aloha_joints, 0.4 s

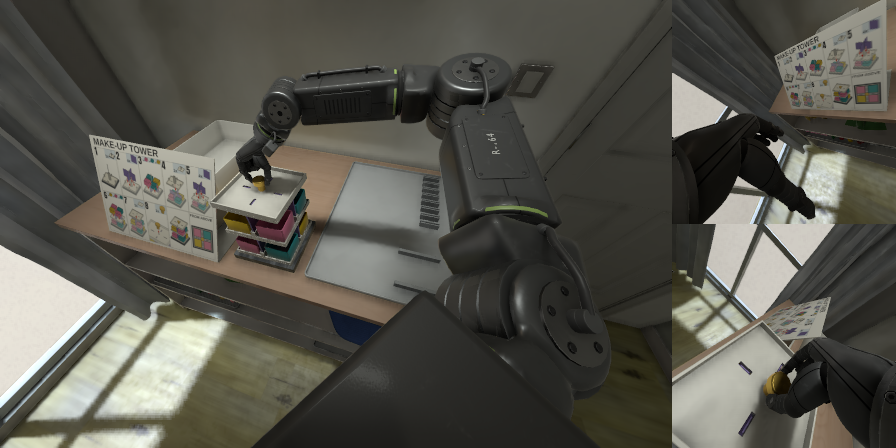R joints 113 49 -113 98 100 -47 7, 572 -168 244, -1 -1 -100, 77 64 -2, 16, tips 14 20 105, 13 58 105, 5 38 53, -9 36 47, -18 35 42. L joints -24 127 30 118 89 -50 57, 503 265 306, 0 0 -100, -100 0 0, 81, tips 13 10 103, 18 -89 104, 3 -90 105, -11 -90 102, -24 -88 86. Torso joints 756. Base. Head -38 49. Camera 114 -47 583, 52 -40 -75, -61 -79 0
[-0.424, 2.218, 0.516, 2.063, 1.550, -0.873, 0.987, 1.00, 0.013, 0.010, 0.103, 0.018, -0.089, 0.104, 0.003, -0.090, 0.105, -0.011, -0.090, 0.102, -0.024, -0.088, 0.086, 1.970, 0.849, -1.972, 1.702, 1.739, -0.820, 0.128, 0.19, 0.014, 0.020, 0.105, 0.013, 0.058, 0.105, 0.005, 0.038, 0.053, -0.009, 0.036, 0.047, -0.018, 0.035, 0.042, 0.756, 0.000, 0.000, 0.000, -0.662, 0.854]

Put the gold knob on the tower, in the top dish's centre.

[-0.424, 2.218, 0.516, 2.062, 1.550, -0.873, 0.986, 1.00, 0.013, 0.010, 0.103, 0.018, -0.089, 0.104, 0.003, -0.090, 0.105, -0.011, -0.090, 0.102, -0.024, -0.088, 0.086, 2.089, 0.647, -2.099, 1.824, 1.255, -1.217, 1.570, 0.00, 0.015, 0.036, 0.100, 0.014, 0.043, 0.101, 0.005, 0.038, 0.053, -0.009, 0.036, 0.046, -0.018, 0.035, 0.042, 0.756, 0.000, 0.000, -0.001, -0.660, 0.853]
